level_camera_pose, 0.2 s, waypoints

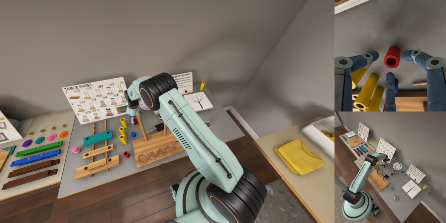R -256 718 481, -18 98 -1, 87 16 -47, 48, tips 0 -32 146, 28 16 146, -28 16 146. Base. Head -17 53. Camera 1562, 0 79 61, 100 0 0
R436679370482598499587516453048t500500500i500500500m500500500 B500500500 E500500

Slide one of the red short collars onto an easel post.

R436684370482598499587516453048i500501500
